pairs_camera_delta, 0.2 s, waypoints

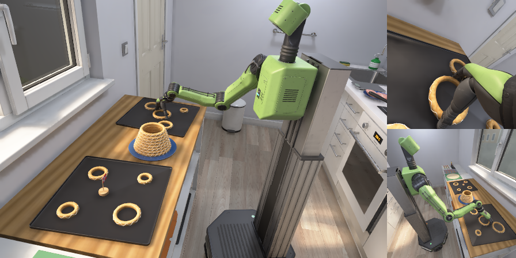R -199 -96 1643, -7 85 52, -60 -45 66, 96, tips 14 -16 122, 21 106 124, 4 107 125, -12 102 121. Base. Camera 758, 7 -87 -49

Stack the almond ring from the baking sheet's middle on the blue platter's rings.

position x=+1 y=+2 z=+2 rotation rx=+0.0 ry=+0.1 rz=+0.0 grip=-4 thumb thumb_x=+2 thumb_y=+15 thumb_z=+4 index index_x=+0 index_y=-9 index_z=+3 middle middle_x=+0 middle_y=-3 middle_z=+1 ring ring_x=+0 ring_y=-4 ring_z=+1 | base forward=+0 left=+0 turn_left=+0.0
